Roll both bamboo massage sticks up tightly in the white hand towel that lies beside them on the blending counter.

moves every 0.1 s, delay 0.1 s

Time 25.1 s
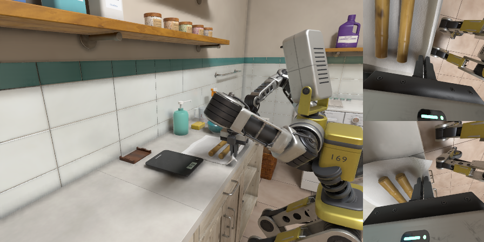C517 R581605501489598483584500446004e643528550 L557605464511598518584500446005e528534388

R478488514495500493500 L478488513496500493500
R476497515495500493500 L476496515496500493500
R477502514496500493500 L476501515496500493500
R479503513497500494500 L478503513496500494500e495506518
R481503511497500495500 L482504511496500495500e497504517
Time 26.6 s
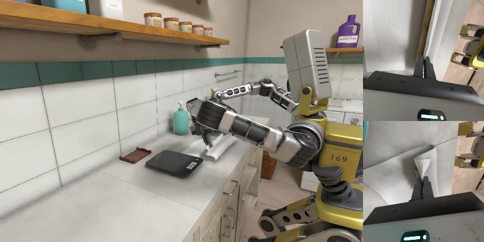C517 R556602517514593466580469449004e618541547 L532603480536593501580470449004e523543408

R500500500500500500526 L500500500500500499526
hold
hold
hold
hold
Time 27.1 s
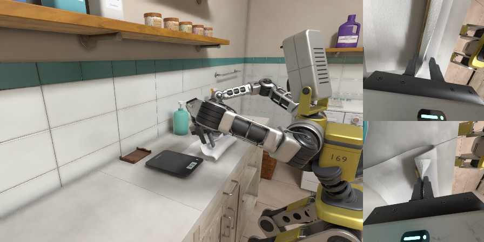C517 R556603517514593467580469449004e618541547 L532603480537593501580469449030e522543408

hold
R499499501501500501540 L499499500501500502540
R497496502503500505540e506491499 L497496502503500506540
R496494502504500507512 L495494503504499507512
R497496501503500505500 L497496502503500504500
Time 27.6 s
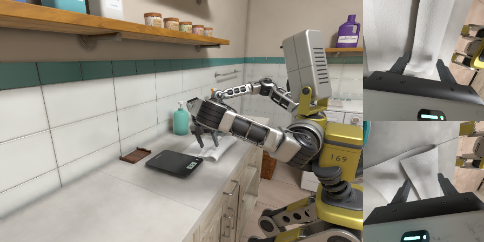C517 R555602517511594468581473448070e619539546 L532602480533594503581473448070e523542407

R499499501
hold
hold
hold
hold
R505504497504500506487 L506504497504500507487
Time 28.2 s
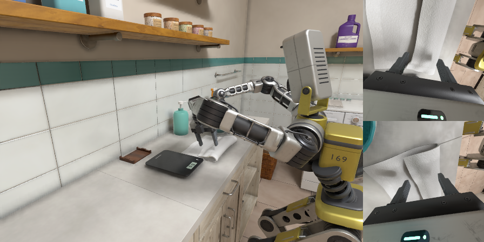C517 R555601518507595471582478448072e621538546 L531601480530595506582478447072e523541406

R510509494507500512500 L510508494507500512500
R510511494504500507500 L509511494
R504514497499500498495 L504514497499499498495
R499513500494500491500 L499513500494499490500
R499507500492500487495 L499507501492500486494
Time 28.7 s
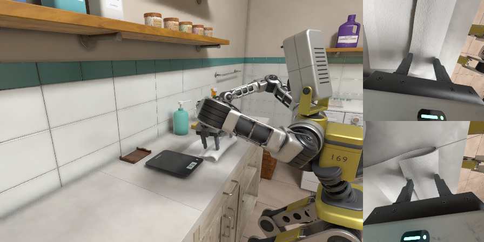C517 R558606516499597476584487447054e626536549 L534606478521597511584488447054e523541401

R499505501491500485500 L499505501491501485500
R498505501490500484494 L498506501490500485495
R497504502490500484500 L497505502490500485500e499512524
R496504502491499485493 L496504502491500485492
R493502504493499489500 L493503504493500489500
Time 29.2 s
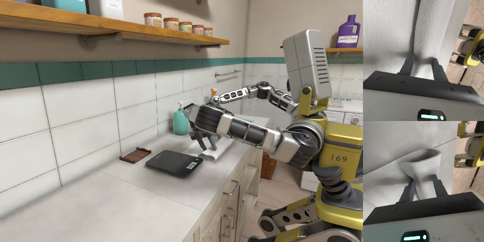C517 R557608516525588460576457451043e614546546 L533608479547588495576457452044e521548412

R490501505496500494506 L491502506496501493506
R491500505501500502500 L491501506501501502500
R493499504506500509511 L493500504506500510510
R495495503508500514500e516478506 L495495503509500514500
R496492503509500516500e521474507 L495492503510500515500
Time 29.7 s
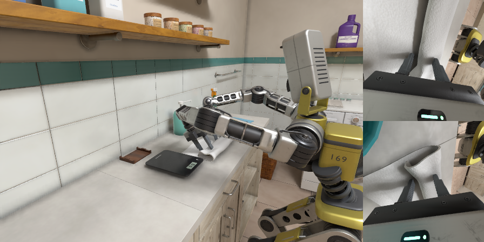C517 R553608519529586458574452453048e608550543 L529608482550586492574452453048e522550417

R499489501510500516500e524476508 L498489501510500516500
R502486499510500515500 L502487499510500516500
R504486497509500515500 L505487497510500516500
R509488495509500515482 L509488495509500515482
R522492487507500512500 L521491487507500511500e508483473
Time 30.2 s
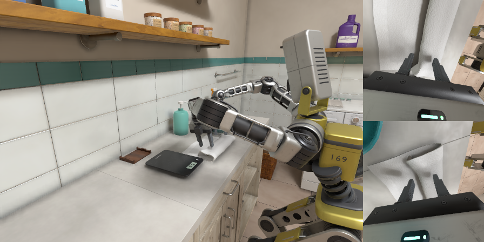C517 R553602519502597474584485447048e621537546 L529602482523597510583486447048e523540405

R531495481505500508500 L531494481504500507500e508485473
R523497486 L523498485502500503500e505492483
L508500495
R500502500
hold
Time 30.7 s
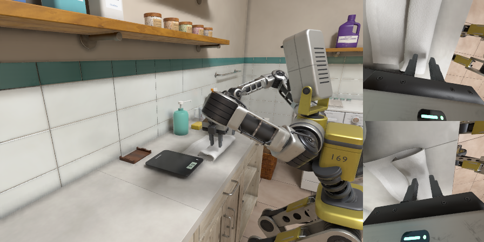C517 R562599513489598483585500447030e634530548 L539599475511598518584500446030e526534395

R501500499 L500500499500500500500
hold
R500500500 L500500500
hold
hold
R506512496 L506512497
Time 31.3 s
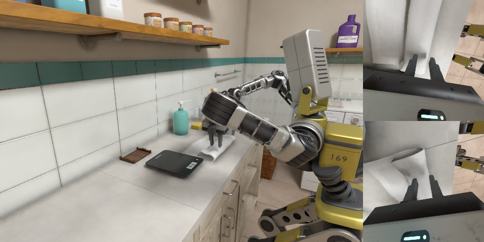C517 R562599513489598482585500447030e634530548 L539599475511598518584500446030e526535395

R508522495 L508522495
R493517505 L493517504
R474505516 L475505515
R466501521e478509495 L466502521
R464500522e477509493 L464501522
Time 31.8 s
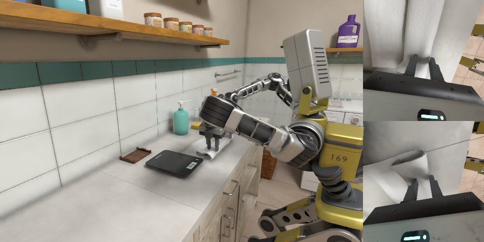C517 R557605516489598482585500447029e630533549 L534605479511598518584500446030e525538397

R464502522e475512493 L464503522
R464502522e474514492 L464503522
R465501522e473515490 L464501522
R468499520 L468499520
R488492507 L488493508
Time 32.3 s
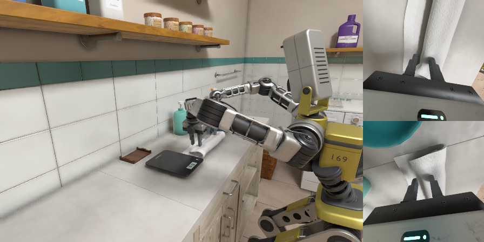C517 R539604528489598482585499447030e617539545 L515604490512598518584499446030e523542409

R512485492 L512485493
R531485481 L532485481e505483476
R538493477 L538493477
R526499484 L526499484
R509500494 L509500494
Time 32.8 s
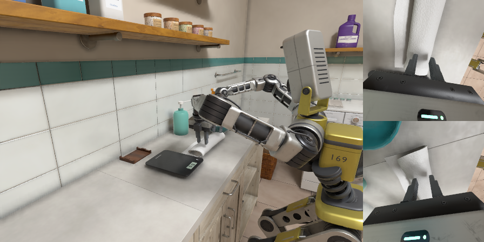C517 R549599521489598483585500447030e623535546 L526599484511598518584500446030e525538404

hold
hold
hold
R500500500
R501505500 L501505500
R503515499 L503515499
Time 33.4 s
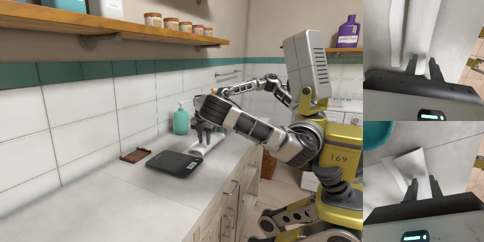C517 R550599521489598482585500447030e625534547 L526600483511598518584500446030e525537402

R496518503e494505500 L495518503
R480509512 L480510511
R469503518 L469503518
R466502521 L466502521
R465502521501500502500 L466502521500500502500
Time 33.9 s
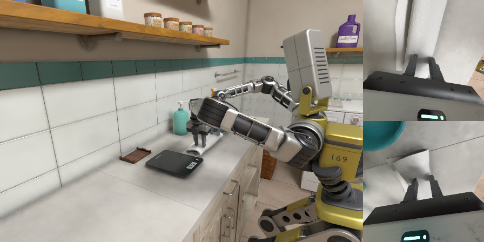C517 R543604525489598482585500447030e619538546 L519604488511598518584500446030e523541407

R464501522503500505500 L464502522502500505497
R464500522505500508500 L463501522505500508509e502504518
R464500522508500512500 L463500522508500512500
R470492518508500513500 L470492518508500513500
R482479512506500510500 L482480511506500510500
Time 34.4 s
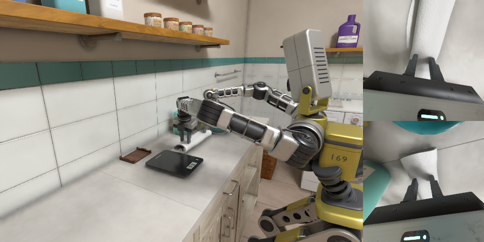C517 R524603537478597489584513447030e608545540 L501603499501597524584513447030e524544418

R492476506504500506500 L491477506504500506500
R497486501 L497486502
R499498500
hold
hold
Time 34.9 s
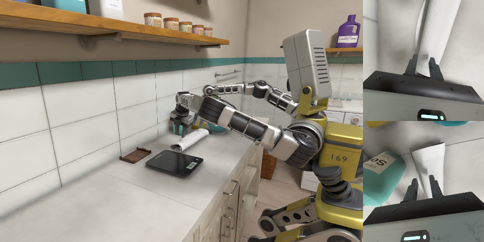C517 R519596540469595495582524448030e608542539 L496596503492595530582524448030e525542418

hold
R504506497497500495540 L505506497497500495540
R508511494494500491540 L509511495495500491540
R506509496495500493540 L506509496496500493540
R502504499498500498534 L502504498498500498531
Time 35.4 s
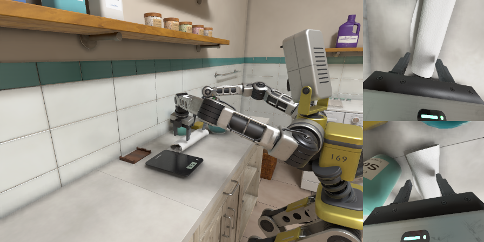C517 R521599538477597490584514447070e607544539 L498599501499597526583515447074e524544419

R501510500 L501510500
R500520500e500504502 L500520501
R500525500 L499525500
R500522499 L500523499
R500514501 L500514499
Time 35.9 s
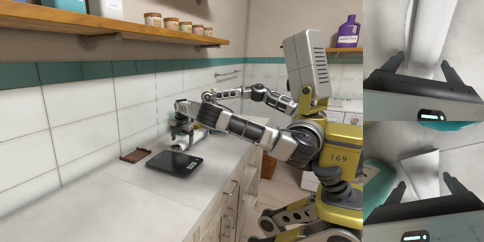C517 R522608538477597489584514447096e606547539 L498608501500597524583514447096e523547420

L500504500
R500500500
R500500500500500500475 L500500500500500500475
R500500500
hold
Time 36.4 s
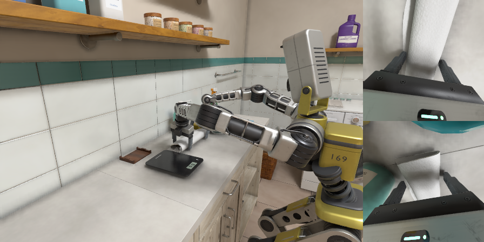C517 R522610538477597489584514447096e606549540 L498610501500597525583514447085e523548420

hold
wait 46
R502500499 L502500499
R513500492 L513500492
R525499485 L525500485e500487479
R530499481 L530499482e501485476
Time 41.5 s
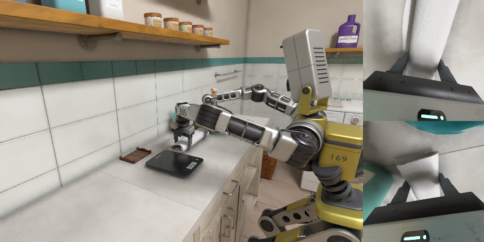C517 R524610537478597489584514447071e608547541 L501610500500597524583514447071e523548418

R531500481 L531500481e501488477
R530501482 L530500481e502489478
R530500481 L530500481
R531500481 L530500482
R529500483500500499519e518486502 L528500483500500499519
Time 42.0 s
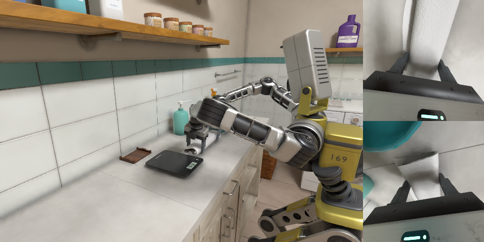C517 R540610526477597490584514447071e621538547 L517610489499597525583514447071e523541405

R518500490 L518500489
R506500496 L506500496500500500500
hold
R500497500 L500497500499500499500
R501480499498500496500 L501479499497500496500
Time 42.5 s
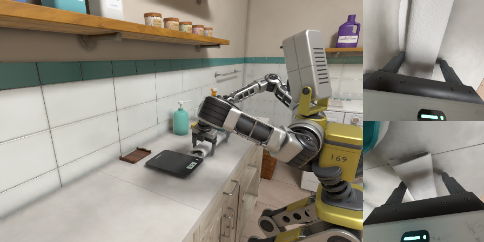C517 R548610522477597490584514447090e626534548 L525610484499597525584514447090e524539401

R503464498495500492460 L503464498495500492460
R509472494495500492460 L510472494495500492460
R514490491496500494460 L515490491496500494460
R511500493498500496460 L511500494498500496460
R504501497499500498467 L504501498499500499476
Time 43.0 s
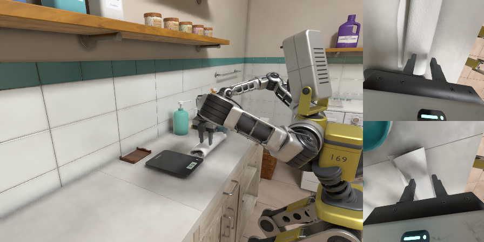C517 R552599519488598483584501446042e627532547 L529599482510598518585501447033e525537400

L500501500500500500500
L500500500
R500500500 Le501497500
hold
hold
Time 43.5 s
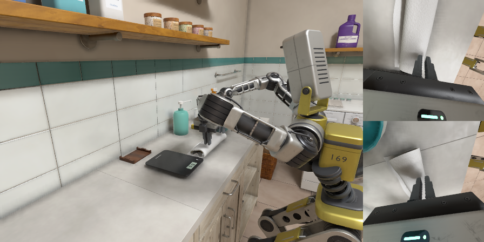C517 R553599518489598482584499446009e627532547 L530599481511598518585500447008e525536400

hold
R497507502 L497507502
R495514503 L495514503
R496515503 L496515503
R497511502 L496511502
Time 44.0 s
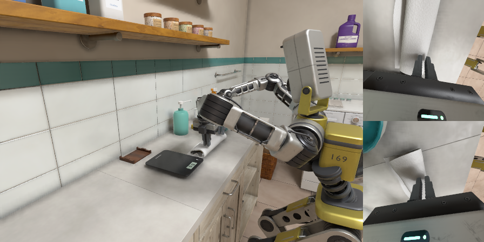C517 R552602519489598482584499446009e626534547 L529602482511598517584500447008e525537401

R488506507 L488506507
R478504514 L478504513
R473504517500500500500e480510493 L472504517
R472504517500500500497e479510491 L472504517
R472505518 L472505517
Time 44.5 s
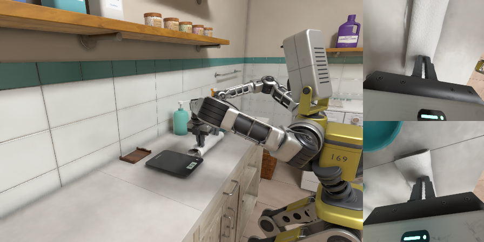C517 R544604524489598482584500446009e620537546 L521604487511598518585500447008e523540406

R472505518500500500507 L471506518
R472505518 L471506518
R474502516 L474503516
R485487509 L485487509
R497472502 L497472502e506487504
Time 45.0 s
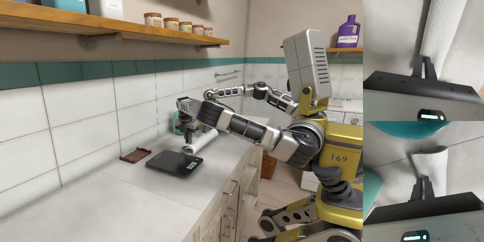C517 R529604533489598482584500446007e607545540 L506604496511598517584500446008e523546419

R502476499 L502476499
R501491499 L501491499
hold
hold
hold
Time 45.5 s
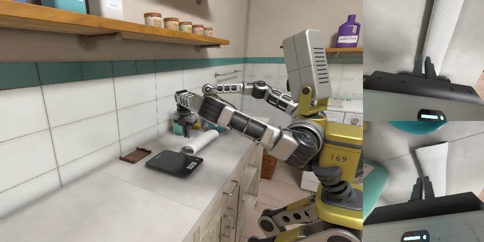C517 R529596534489598482584500446007e607543538 L505596497511598518584500446008e525542419

hold
R512489493500500500529 L512490493500500500527
R524478485500500500540 L524478485500500500540
R530473482500500500540e528474508 L530473482500500500540
R530477482500500499540e528477506 L530477482500500500538
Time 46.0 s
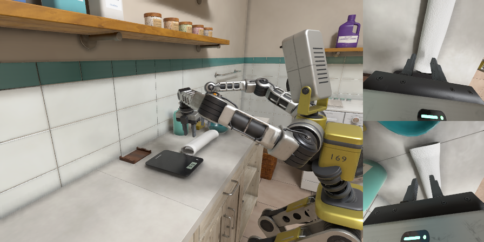C517 R534592531488598483584500446045e612538540 L510592493511598518584500447049e525539414

R531481481500500499531e529480506 L531481481
R533483480500500500526e529482506 L533483479500500499523
R534486479e529484505 L534486479
R532488480e526487504 L532488480
R520493488e515493502 L520492488
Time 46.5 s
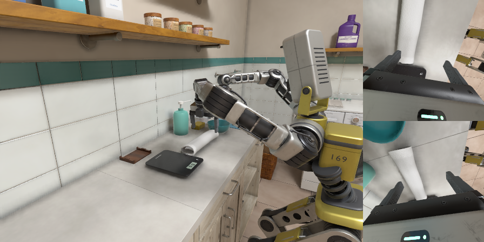C517 R551581520488598483584501446110e628527543 L528581482511598518585500447110e528531401

hold
hold
R499500500
hold
R500500500
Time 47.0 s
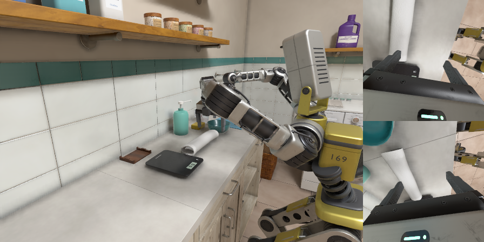C517 R556579517489598483584500446110e632525544 L533579479511598518585500447110e529529397

hold
hold
hold
hold
hold
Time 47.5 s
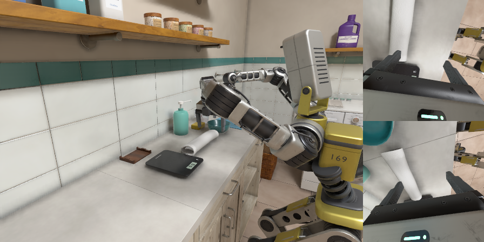C517 R556579517489598483584500446110e632525544 L533579479511598518585500447110e529529397

hold
hold
hold
hold
hold
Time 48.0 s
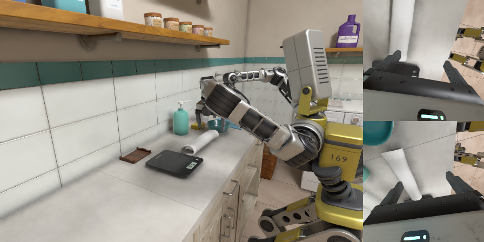C517 R556579517489598483584500446110e632525544 L533579479511598518585500447110e529529397

done
